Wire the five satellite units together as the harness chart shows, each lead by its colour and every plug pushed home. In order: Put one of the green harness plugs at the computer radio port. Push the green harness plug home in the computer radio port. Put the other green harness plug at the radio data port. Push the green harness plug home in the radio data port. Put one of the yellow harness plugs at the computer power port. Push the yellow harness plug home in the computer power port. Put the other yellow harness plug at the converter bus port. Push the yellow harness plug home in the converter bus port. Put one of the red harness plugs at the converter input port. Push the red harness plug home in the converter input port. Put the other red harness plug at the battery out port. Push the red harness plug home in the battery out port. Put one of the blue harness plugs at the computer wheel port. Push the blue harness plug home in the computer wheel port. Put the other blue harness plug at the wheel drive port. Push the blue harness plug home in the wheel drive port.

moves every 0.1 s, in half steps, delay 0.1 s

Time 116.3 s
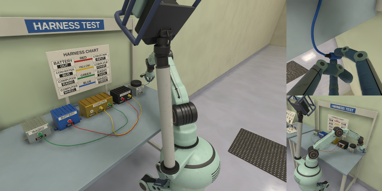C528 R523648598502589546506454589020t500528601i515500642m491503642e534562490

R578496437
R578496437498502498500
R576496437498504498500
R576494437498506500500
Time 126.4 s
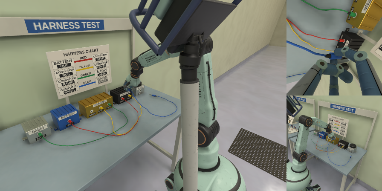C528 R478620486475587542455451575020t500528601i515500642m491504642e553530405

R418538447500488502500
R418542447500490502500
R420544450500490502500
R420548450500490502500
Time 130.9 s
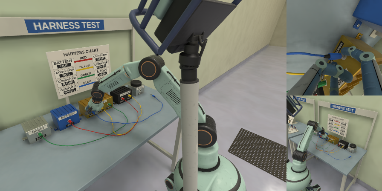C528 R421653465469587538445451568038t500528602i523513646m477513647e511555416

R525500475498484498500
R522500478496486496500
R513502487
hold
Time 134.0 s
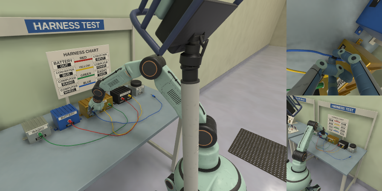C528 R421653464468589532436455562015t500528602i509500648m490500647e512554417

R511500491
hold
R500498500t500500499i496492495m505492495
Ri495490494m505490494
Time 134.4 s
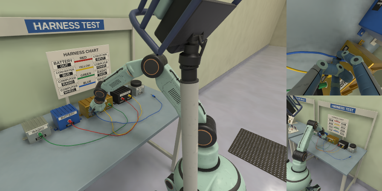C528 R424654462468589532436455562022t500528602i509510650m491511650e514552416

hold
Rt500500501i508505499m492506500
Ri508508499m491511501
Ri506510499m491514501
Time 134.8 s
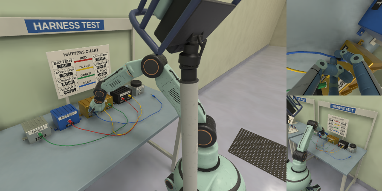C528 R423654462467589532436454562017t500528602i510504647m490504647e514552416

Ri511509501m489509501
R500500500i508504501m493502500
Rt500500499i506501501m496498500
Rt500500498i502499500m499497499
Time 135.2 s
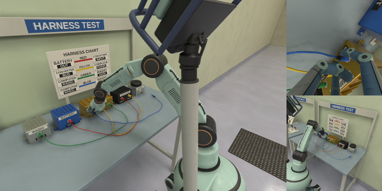C528 R423653462467589532436454562038t500528603i521514647m478516648e514552416

Rt500500499
hold
Rt500500501
Rt500500501
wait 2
R515476494
R535452492
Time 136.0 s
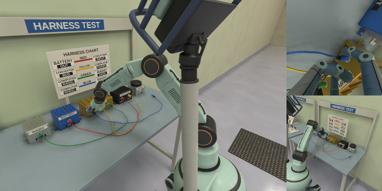C528 R423653462467589532436454562038t500528602i523513647m478513647e514552416

R564448499
R588458513500502500500
R596472528500504500500
R597484540500506498500
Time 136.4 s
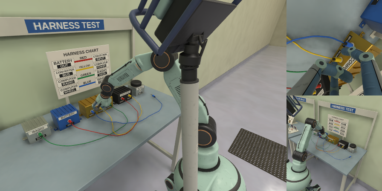C528 R436643462467589532437454562038t500529602i523513647m478513647e526543413

R594492550500506498500
R591496559500506498500
R587498563500508498500
R584498567500508498500
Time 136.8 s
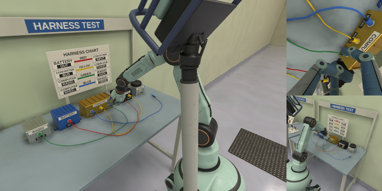C528 R457641473468589533440454565038t500528602i523513647m478513647e539537412

R582500570500508498500
R580502572500508500500
R578502574500508500500
R578502574502508498500
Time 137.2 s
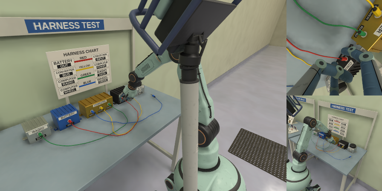C528 R476641488470589535444454569038t500528602i523513647m478513647e544535414

R576504574502508498500
R577506576502508498500
R577506578500508498500
R577506578500508500500
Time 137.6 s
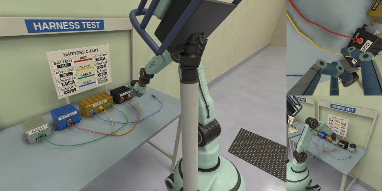C528 R493641504473589537447454572038t500528602i523513647m478513647e547536419

R575508576502506500500
R575510576502506498500
R577514576502506498500
R575518576502506500500
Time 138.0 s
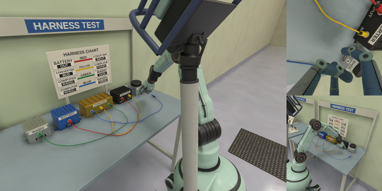C528 R510643521474589538451455574038t500528602i523513647m478513647e549539428

R572520573502506500500
R567522565
R556524552500504500500
R542524538
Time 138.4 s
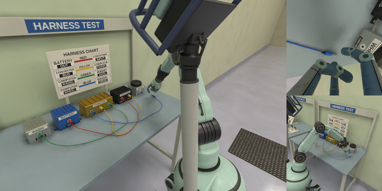C528 R526648537476589539453454576038t500528602i523513647m478513647e552545439

R522514520
R507504505
R500500500
hold
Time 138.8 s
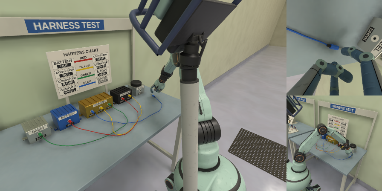C528 R532651542476589539455454577038t500528602i523513647m478513647e554548444

R500502502
R497518506
R493536511
R493542509502498500500
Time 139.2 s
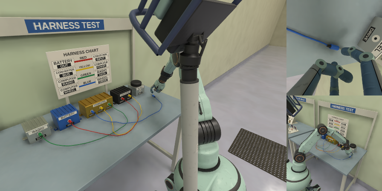C528 R532652543476589539454454576038t500529602i523513647m478513647e554549445

R496538504
R500530502500500500500
R500524500
R500514500
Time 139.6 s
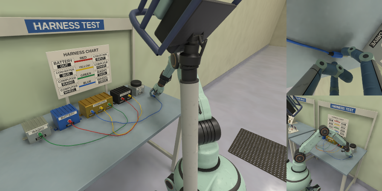C528 R531661544476589539454454576038t500528602i523513647m478513647e553553449

hold
R500500500
hold
hold
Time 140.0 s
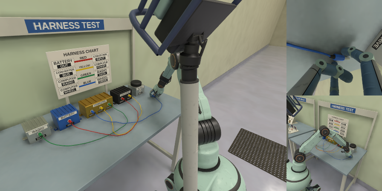C528 R531662544476589539454454576038t500528602i523513647m478513647e552554450

R500498500
hold
R500498500
hold
hold
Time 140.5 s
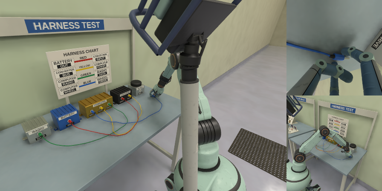C528 R531662544476589539454454576038t500528602i523513647m478513647e552554450

hold
Ri492495500m508495500
Ri484491495m517490493
Ri481489490m519488490
Ri481489488m519489488
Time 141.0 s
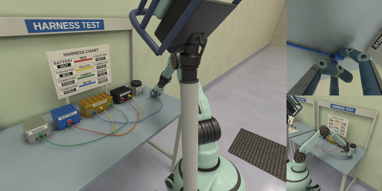C528 R531662544476589539454454576028t500528602i517510646m484509646e552554450

Ri481491487m519491487
Ri480494487m521495487
Ri478497487
Ri479499488m520499488
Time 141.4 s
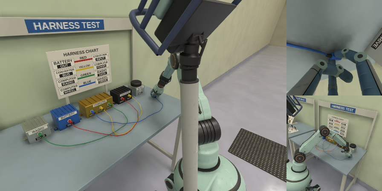C528 R531662544476589539454454576020t500528602i513502642m488500642e552554450

Rt500500499
Ri479498488
hold
hold
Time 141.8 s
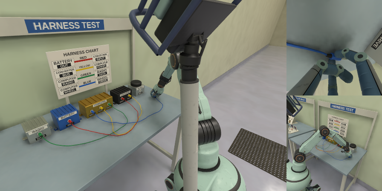C528 R531662544476589539454454576020t500528601i512502642m488500642e552554450

R500478500500494500500
R500454502500488500500
R498442502502478500500
R492440501502470500500
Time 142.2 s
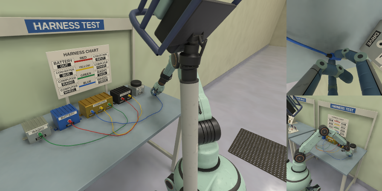C528 R531656544473589538449454573020t500528601i512502642m488500642e553552448

R482450502500470500500
R472462503500472502500
R465480510500478502500
R466492518500484500500
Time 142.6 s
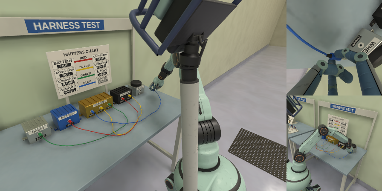C528 R526646545465588532435453560020t500528601i512502642m488500642e554551447

R479498514
hold
hold
hold
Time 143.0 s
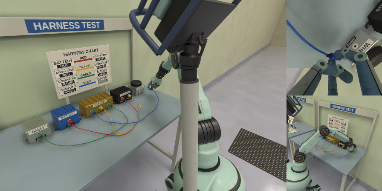C528 R522645547464588530432453556020t500528601i512502642m488500642e553553449

R485516490
R470530479502498502500
R456534481
R453530491
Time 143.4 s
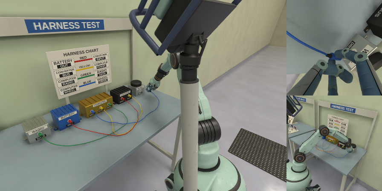C528 R518649544463588530432452555019t500528601i512502642m488500642e552553449

R458520505
R469508513
R482502516
R485500514
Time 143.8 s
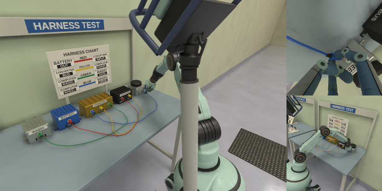C528 R509653546463588530432452555020t500528601i512502642m488500642e548556451

R487500511
R489498511
R487500511
R485500514
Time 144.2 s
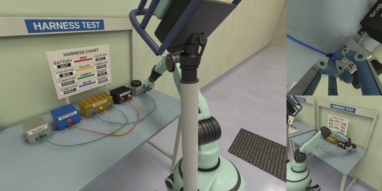C528 R507653548463588530432452555020t500528601i512502642m488500642e547558453

R486500516
R486498516
R487500511
hold
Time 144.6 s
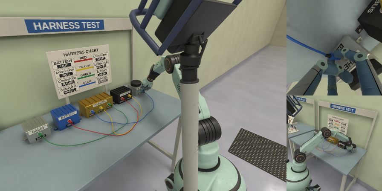C528 R504653551463588530432452555020t500528601i512500641m488498641e546561455

hold
Ri498503498m501503499
Rt500500501i508506498m492507498
Ri508507498
Ri508507498m492508498
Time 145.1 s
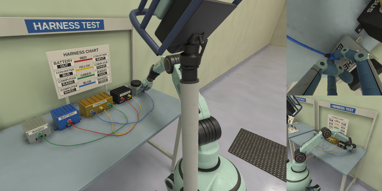C528 R504653551463588530432452555021t500528601i513501639m486499639e546562455

Ri512509503m488510503
Ri506507506m494508506
Rt500500499i500503505m500504505
Ri497501504m503502504
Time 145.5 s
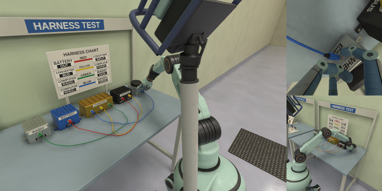C528 R503653551463588530432452555040t500528602i525511641m474510641e546562455

Ri498501503m502501503
hold
Rt500500501
hold
R502500498
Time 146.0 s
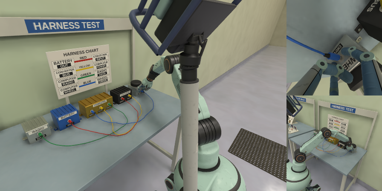C528 R503653551463588530432452555039t500528602i523513646m476513646e546562455

R513502489498506500500
R522502480498510498500
R525502475498512498500
R524502477498512498500
